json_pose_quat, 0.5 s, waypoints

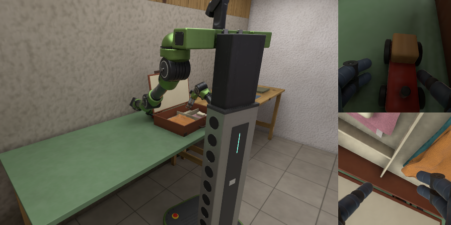R 502 -213 147, 48 13 -87, -69 67 -28, 65, tips 0 -41 145, 12 40 146, -12 41 146. L 696 -12 26, 30 -72 -62, -92 -38 0, 67, tips 0 42 145, 12 -42 147, -12 -42 146. Base. Camera -744 781 665, 79 -51 -35, -54 -84 2
{"right": {"position": [0.502, -0.213, 0.147], "rotation": [0.254, -0.406, 0.877, -0.045], "gripper": 0.065, "thumb": [0.000, -0.041, 0.145], "index": [0.012, 0.040, 0.146], "middle": [-0.012, 0.041, 0.146]}, "left": {"position": [0.696, -0.012, 0.026], "rotation": [0.241, 0.748, -0.500, 0.363], "gripper": 0.067, "thumb": [0.000, 0.042, 0.145], "index": [0.012, -0.042, 0.147], "middle": [-0.012, -0.042, 0.146]}, "base": [0.000, 0.000, 0.000]}

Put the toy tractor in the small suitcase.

{"right": {"index": [0.012, 0.041, 0.146]}, "left": {"position": [0.693, -0.009, 0.025], "rotation": [0.240, 0.749, -0.498, 0.364], "gripper": 0.059, "thumb": [0.000, 0.039, 0.145], "index": [0.012, -0.038, 0.147], "middle": [-0.012, -0.038, 0.146]}}
